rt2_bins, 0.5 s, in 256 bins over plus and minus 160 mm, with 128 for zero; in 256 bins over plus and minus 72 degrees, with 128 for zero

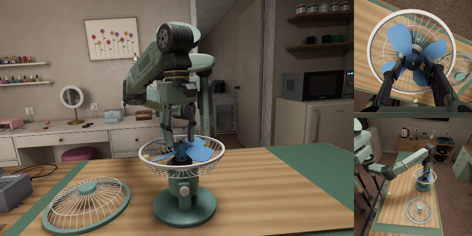R 793 14 211, 2 -1 -100, 45 -89 2, 52. Base. Camera 1278 48 366, -98 -8 -21, -7 100 -6

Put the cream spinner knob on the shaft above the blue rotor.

0 96 92 146 126 95 128 144 128 128 128
